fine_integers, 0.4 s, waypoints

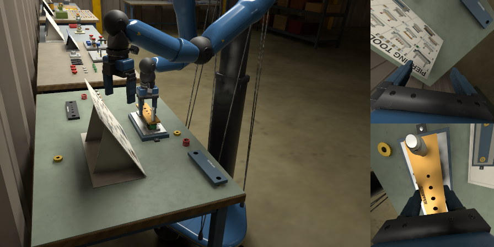R 285 -218 85, 0 0 -100, 87 -50 0, 56. L 639 -4 325, 0 0 -100, 0 100 0, 94. Base. Camera 1257 710 691, -73 -52 -44, -60 79 5
28479,-21835,8510,27201,15717,-15,5592,63931,-352,32549,0,-31415,-1,9400,0,0,0

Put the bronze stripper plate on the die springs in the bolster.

28401,-21829,7918,27171,15747,-47,4590,63881,-341,32579,0,-31422,3,9400,1,12,1
